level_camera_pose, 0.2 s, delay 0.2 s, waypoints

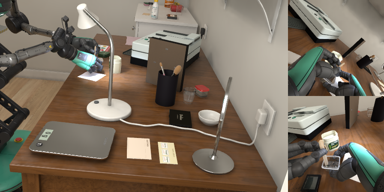R -189 510 1435, 23 70 67, 95 -2 -30, 32, tips 15 21 124, 24 67 125, 7 68 125, -10 43 56, -22 42 51. L -196 438 1458, 51 23 -83, -85 1 -53, 0, tips 16 -42 124, 24 -54 125, 6 -54 125, -11 -43 56, -22 -42 51. Base. Camera 529, 4 41 91, 100 -9 0
R453628609523570567595498470032t500500500i500500500m500500500r500500500l500500500 L451610614551523417415501447000t500500500i500500500m500500500r500500500l500500500 B500500500

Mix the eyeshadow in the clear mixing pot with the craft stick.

R453628609523570567595498470018t501521495i499490497m499490497r500499501 L452610614553517417415504447000t501483493i498508497m499508497r501501500
